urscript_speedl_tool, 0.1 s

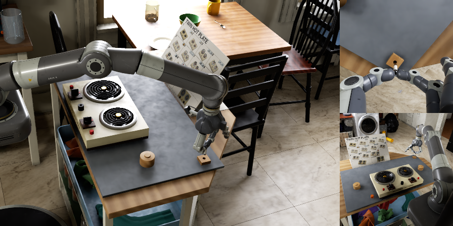R 225 1110 1298, 3 100 4, 57 -5 82, 3, tips 0 -16 158, 30 106 171, 0 10 160, -30 106 171. Base. Camera 2050, 5 59 80, 100 -8 0

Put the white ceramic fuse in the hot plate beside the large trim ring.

speedl(in_tool([0.100, -0.015, -0.052, 0.00, 0.00, 0.00]), a=5)
rq_move(255)
set_thumb([0.000, 0.000, 0.000])
set_index([0.000, 0.000, 0.000])
set_middle([0.000, 0.000, 0.000])
set_ring([0.000, 0.000, 0.000])
set_base([0.000, 0.000, 0.00])
